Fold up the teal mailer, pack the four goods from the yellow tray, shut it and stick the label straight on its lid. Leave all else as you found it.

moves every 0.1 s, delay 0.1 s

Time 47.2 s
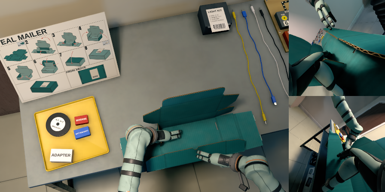C569 R561823310486596523406480527081t513489603i518589604m502591605e634806241 L517834332498598519402502481081t513532588i517390590m502389591e484790252

R497503507493503497500m498505499e500497518 Lm504507504
Rm497505499 Lt507495505
R499503502498501499500m496505500
hold
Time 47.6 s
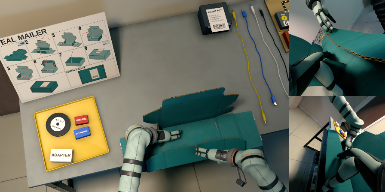C569 R561823311489598515407485532081t513490603i518589604m504591604e633805248 L517834332498598519402502481081t513532589i518390590m502389591e484790252

hold
R502501496506497501500m496505500 Li502502501m505507504
R505499490512494503500m496504500
R506499487515493505500m497503500 Lt508495504i502502501
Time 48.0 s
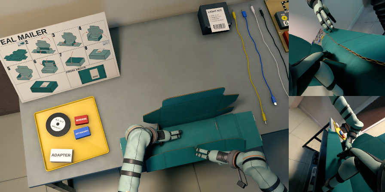C569 R561823310486597521406481528081t513490603i518589604m502593605e635805247 L517834332498598519402502481081t513531589i518390589m503389591e483790252

R507501484515493505500m498501500
R508504483515492504500m499499500
R509505484514492504500m500497500
R514506483504497500500m501496501
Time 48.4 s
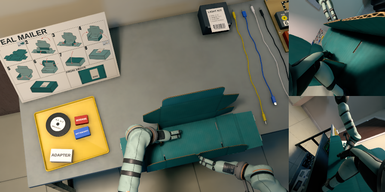C569 R564823304476588540406469512081t513490603i518589604m501594605e644804235 L517834333498598519402502481081t513531589i519390589m503389591e483790252

R519506482493502495500e510496483
R525502484488504493500m502497501e511495489 Li501501502
R531497487486504492500m502498500e518493497 Li500501502
R535493490485505491500 L499509497t506494505
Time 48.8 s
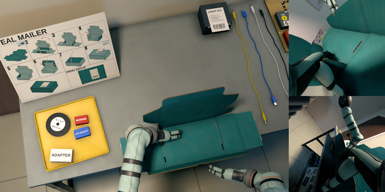C569 R574825297483593532404476517081t513490603i518589604m502591606e651802228 L517834333498598519402502481081t513531589i519390590m503389591e483790252

R534492493486505492500
R521494496491503495500
hold
Li500502501
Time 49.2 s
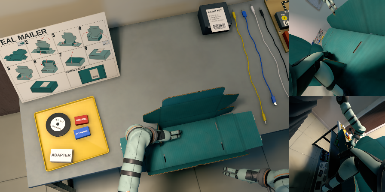C569 R586823294493598518404489525081t513490603i518589604m503589605e660797231 L517834333498598519402502481081t513531589i518390590m503389591e483790252

hold
R503500501
R521503507500499500500
R540507513e525483496
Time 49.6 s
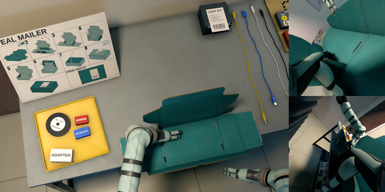C569 R588823295493598518404489524081t513490603i518589604m503590605e660797231 L517834332498598519402502481081t513531589i518390590m503389591e483790252

R547507518500499500500e525481498
R544505522500498500500e521483505
R528502525499498499500
R510498527499497498500
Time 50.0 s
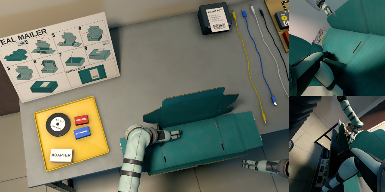C569 R607826303492598517403489522081t513490603i518589604m503589605e671789231 L517834332498598519402502481081t513531589i518390590m503390591e483790252

R498494533498495498500
R490491537496493498500
R479490535495491497500 Lt506494505
R469490529495490497500e479497553
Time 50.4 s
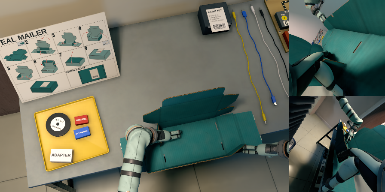C569 R606824318494599511401492513081t513490603i518589604m504589605e671786249 L517834332498598519402502481081t513531589i518390590m503390591e483790252

R464492520494489498500e474498546
R462494512494489498500e473498540 Li500502501
R463497503493490498500m500502500 Lm504506504
R465500496493491499500
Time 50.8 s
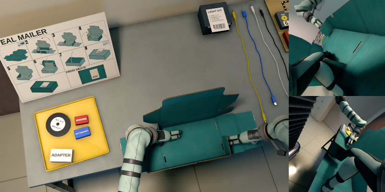C569 R590822325497600501400497497081t513490603i518589604m503589605e661785270 L517834332498598519402502481081t513531589i518390590m503390591e483790251

R471501491494492499500m500501500
R477502487495493499500 Lm504506503
R484503485495494500500i500502499
R491504486496495500500
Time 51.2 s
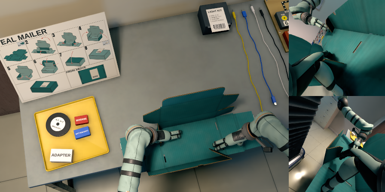C569 R579823321499600492401497485081t513489603i517588605m503590606e652785278 L517834332498598519402502481081t513531589i518390590m504389591e483790251

R495502491
hold
Ri501502500
hold
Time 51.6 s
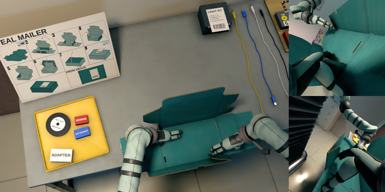C569 R577824318499599489402497482081t513489603i517589604m503590606e651785278 L517834332498598519402502481081t513531589i518390589m504389591e483790251

R501499501
R508495511502503500500
R516492520505507500500i501500500
R526493518507509501500
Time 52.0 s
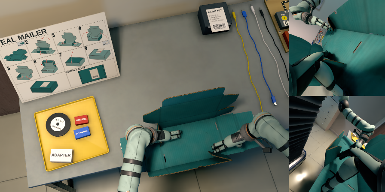C569 R580823321498600491401497486081t513489603i518589604m503590606e652785278 L517834332498598519402501481081t513531589i518390589m504389590e483790251

R533496511508509501500e521501479 Li501501501
R536497505506508501500i500501500e522500478
R535497503503506501500i499501500e521497483 Lt506493505m504505504
R532499515501505500500e512495495
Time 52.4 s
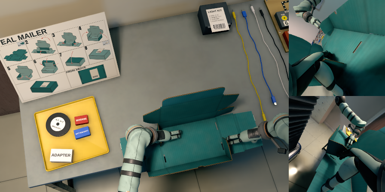C569 R594821326496600501400496498081t513489603i518589604m503590606e661784271 L517834332498598519402501481081t513531589i518390589m503389590e483790251

R528501531501506500500
R523502541502506501500
R518501546502506501500 Lm504506504
R511500548502507500500 Li500502502
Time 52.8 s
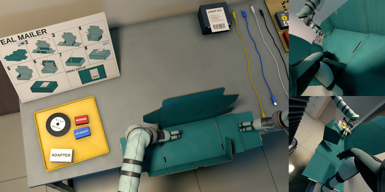C569 R606822340494600503400494507081t513489603i518588605m503590606e662782273 L517834332498598519402502481081t513531588i518390589m504389591e483790251

R504500547502507500500
R497500541502506500500
R490500534502505500500
R479501525502504500500 Li500502501
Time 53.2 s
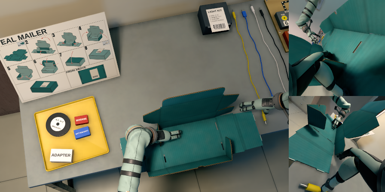C569 R608823359493600506402493516081t513489603i518588605m503590606e653778285 L517834332498598519402502481081t513531588i518390590m504389591e483790251

R472502515502503500500
R475502499502501500500 Lt505494506
R484503484502498500500
R497502472502496500500
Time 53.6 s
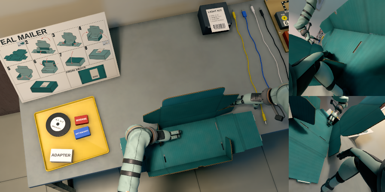C569 R598824363493599508402492518081t513489603i517588605m503590606e645778289 L517834332498598519402502481081t513531589i518390590m504389591e483790251

R504500466502494500500
R498500465503493501500 Lt506494505
R486500466503492501500 Lm504505503
R475500472504490500500i501502499
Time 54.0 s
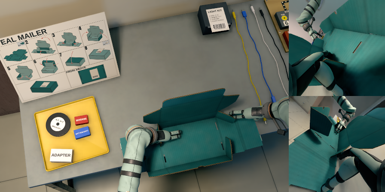C569 R597824348492599512401491509081t513489603i517588605m503590606e653783279 L517834332498598519402502481081t512531589i518390590m503389591e483790251

R469501480504490500500
R466501488505492501500e484510499
R464500494506493501500e479510502
R466500501506494500500i500503499m501500499
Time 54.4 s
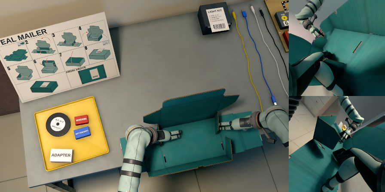C569 R584825341489598518401490495081t513489603i518587605m503589606e651787276 L517834332498598519402502481081t513531589i518390590m504389591e483790251

R471500507505495500500
R478501511504496500500m500501499 Lt506494505
R484501513504497500500
R491500508
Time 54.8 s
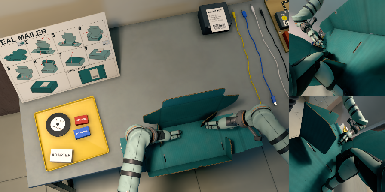C569 R572826344488596524401491487081t513489603i518589604m504589605e642788280 L517834332498598519402502481081t513531589i518390590m504389591e483790251

R497499503m499502500
hold
hold
hold
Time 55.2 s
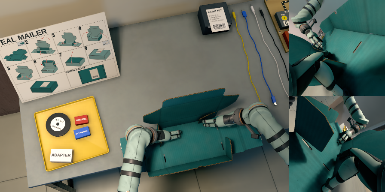C569 R571826346488596526401491486081t513489603i518589604m503590605e639788281 L517834332498598519402502481081t513531589i518390590m504389591e483790251

R510497490498502500500
R521496483496504500500
R527497487495505500500
R530498495494505500500m500500501 Lm503506503
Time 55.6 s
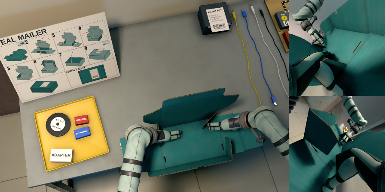C569 R577825341489597523401490491081t513489603i518589604m503590605e645789278 L517834332498598519402502481081t513531589i518390590m504389591e483790251

R531498502496504502500
R532498506498504504500m500499500
R532497504500505505500
R532496498502505505500e516503481
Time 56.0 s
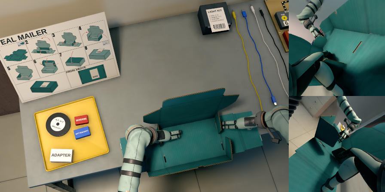C569 R591825342486597519401486498081t513489603i518589604m503590605e653787274 L517834332498598519402501481081t513531589i518390590m504389590e483790251

R533495488503505506500
R533494481503505507500
R521495486502503504500
R506498495501501501500
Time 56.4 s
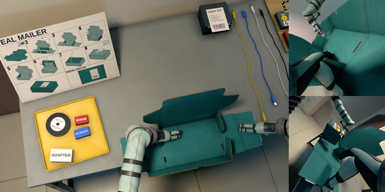C569 R605822337478595524403477505081t513489603i518589604m503589605e662788262 L517834332498598519402501481081t513531589i518390590m503389590e483790251

hold
Li501501502m504505504
hold
Lt506493505
R503501492503502503500
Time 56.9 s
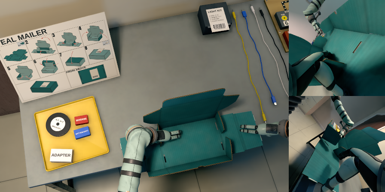C569 R606822337478594525403476505081t513489603i518589604m503589605e663788260 L517834332498598519402502481081t513531589i518389590m503389591e483790251

R510504477508505507500
R515506467511507509500 Li500502501
R516507465512508510500
R516509466513509511500
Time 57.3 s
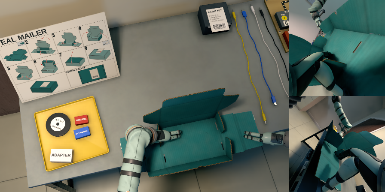C569 R609824329472589535406467508081t513489603i518589604m503589605e665793245 L517834332498598519402502481081t513531588i518389590m503389591e483790251

R516512467513509510500e477514439 Li501502501m504505503
R515515470512508509500e471511448
R512517474511508509500
R507523483510508509500 Li501502501
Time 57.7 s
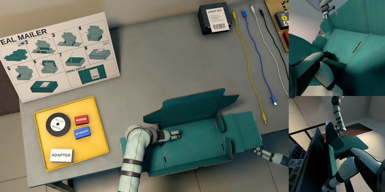C569 R617829315465575555414451512081t513489603i518589604m503589605e656798219 L517834332498598519402502481081t513531588i518390590m503389591e483790252

R500532494511507509500 Lt506493506
R496534503511507509500e472512507
R494530508509507508500e481509514
R494521513503504508500e488507520 Lt507493506
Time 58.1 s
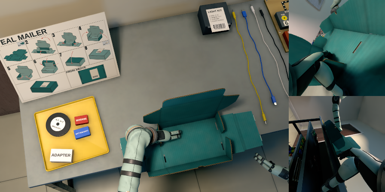C569 R618841312462559571424436512081t513489603i518589604m503589605e642803214 L517834332498598519402502481081t512531588i518390590m503389591e483790252

R493510517496500511500
R492503519492498513500
R493500518491498513500
R494495513491497513500 Li500502501
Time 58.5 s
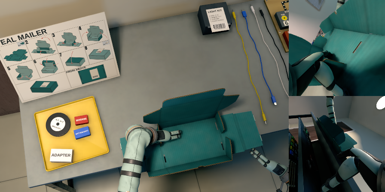C569 R615847319454554570436425515081t513489603i518589604m503589605e639805225 L517834332498598519402502481081t513531589i518390590m503389591e483790251

R496486506491497514500 Lm504505503
R496480501490497515500
R497478499490497515500e502500498
R496478498491497515500e499500497
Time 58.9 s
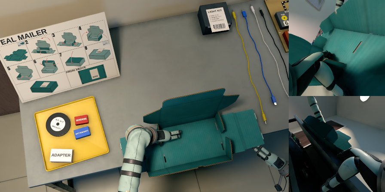C569 R612843322439552560453415525081t513489603i518589604m503589605e642805230 L517834332498598519402502481081t513531589i518390589m503389591e483790251

R494478498491497515500m500501500e500500497 Lm504505503
R491478498491497515500e501500496
R488479497491497516500 Li500501502
R485480496491497516500
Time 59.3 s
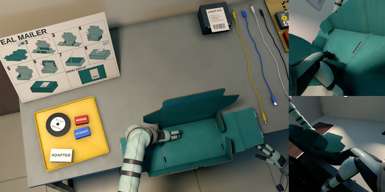C569 R609833321426544550471411536081t513489603i518588605m503589605e642805228 L517834332498598519402502481081t513531589i518390589m503389591e483790251

R483480495490497515500
R481480495491497515500
R481481495491497515500i501503499 Li501502501
R480483494491497515500i501504499
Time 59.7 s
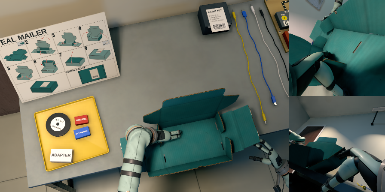C569 R602824318415532541490413548081t513489603i517587605m503590605e640805225 L517834332498598519402502481081t513531589i518389590m503389591e483790252

R478484494491497516500
R476485494491497516500
R476487494491496515500
R477488496491497514500
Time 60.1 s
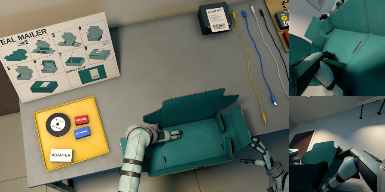C569 R592817315407516533508421560081t513489603i517589604m503590605e635806221 L517834332498598519402502481081t513531589i518390590m503389591e483790252

R478490498491497511500e492500497
R481491503492498507500e498500501
R486493510492498502500i501502499e502501507
R490495516492498499500e507501512
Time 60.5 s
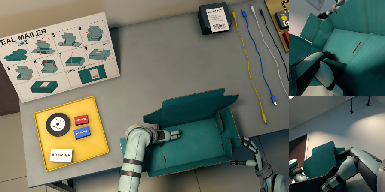C569 R583812315404504528518432571081t513489603i518589604m503590605e632806220 L517834332498598519402502481081t513531589i518390590m503389591e483790252

R493496519492498498500
R495497515494499498500
R497498507
R499498502499500499500
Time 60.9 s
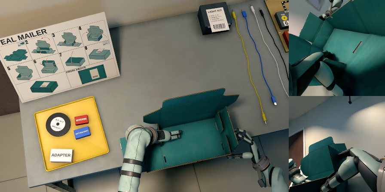C569 R580811321403508525515440579081t513488603i518588605m503590605e635806225 L517834332498598519402502481081t513531589i518390590m503389591e483790252

Rt499502501
Rt499503501
R497499500500497498500i500504498
R494498501500490495500e512498514 Li500502502
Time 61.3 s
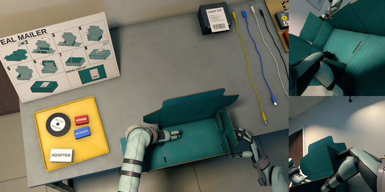C569 R580811322403509524514441579081t513488603i518588605m503590605e636806226 L517834332498598519402502481081t513531589i518390590m503389591e483790252

R492498502499485492500t500503501i499504498e519496522 Lm504505504
R491498503498484491500
R491498503497485491500i499504498
R491499502495487491500
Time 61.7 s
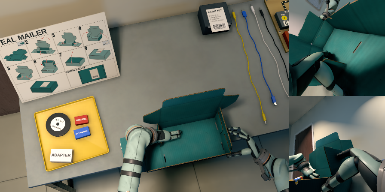C569 R577811322402519506493442581081t512489603i518589604m503590605e644804234 L517834332498598519402502481081t513531589i518390590m503389591e483790252

R491500502493488490500i500502499m500499500
R491502502491489489500i501501500
R492503501489492488500 Li501502501m504504503
R493504501488495487500m499498501
